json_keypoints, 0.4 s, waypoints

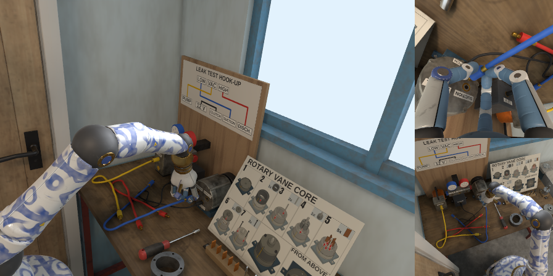R 636 -40 885, 26 8 -96, -5 100 7, 9, tips 0 -18 146, 5 8 144, -5 9 142. Base. Camera -36 -638 1536, 72 56 -41, 65 -75 10
{"arm": {"points": [604.7, -50.1, 1000.3, 636.3, -54.7, 883.7, 634.9, -25.9, 885.8], "thumb": [0.0, -17.9, 145.9], "index": [5.3, 7.7, 143.7], "middle": [-5.3, 8.6, 142.2]}, "base": [0.0, 0.0, 0.000]}

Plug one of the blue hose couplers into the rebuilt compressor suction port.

{"arm": {"points": [608.9, -50.5, 998.5, 641.2, -55.7, 882.1, 639.8, -27.2, 884.0], "thumb": [0.0, 5.6, 132.5], "index": [-16.2, -9.3, 125.0], "middle": [11.8, -6.4, 128.1]}}
